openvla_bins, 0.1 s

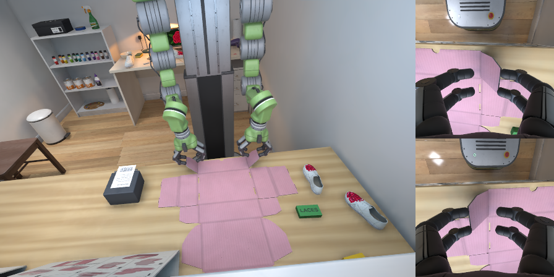R -68 97 868, 20 75 63, 98 -19 -8, 43, tips 18 -32 130, 18 26 129, -18 26 129, -18 -31 130. L 194 69 865, -2 77 63, 100 -2 6, 41, tips 18 32 130, 18 -25 129, -18 -25 129, -18 31 130. Base. Camera 683, -9 -76 -64

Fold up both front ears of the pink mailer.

119 132 130 128 131 124 81 128 130 127 128 126 128 128 126 128 128 130 127 137 130 130 128 126 130 82 128 128 128 128 128 128 128 128 128 128 126 127 128 128 128
